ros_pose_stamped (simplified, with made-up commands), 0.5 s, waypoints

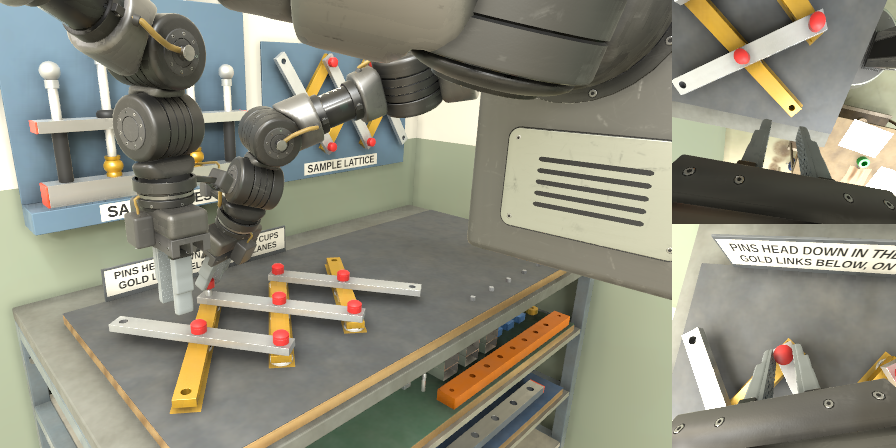R 652 102 81, 48 14 -87, 29 -96 0, 23. L 471 259 161, 0 0 -100, -100 6 0, 32. Camera -56 524 433, 66 -69 -30, -72 -70 1
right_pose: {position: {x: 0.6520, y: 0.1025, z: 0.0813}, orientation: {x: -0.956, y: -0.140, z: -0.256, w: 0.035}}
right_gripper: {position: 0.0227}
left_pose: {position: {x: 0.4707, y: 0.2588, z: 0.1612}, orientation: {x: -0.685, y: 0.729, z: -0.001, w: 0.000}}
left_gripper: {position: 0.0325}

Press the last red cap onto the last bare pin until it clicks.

right_pose: {position: {x: 0.6514, y: 0.1007, z: 0.0555}, orientation: {x: -0.956, y: -0.140, z: -0.256, w: 0.035}}
right_gripper: {position: 0.0000}
left_pose: {position: {x: 0.4703, y: 0.2583, z: 0.1616}, orientation: {x: -0.685, y: 0.729, z: -0.001, w: 0.001}}
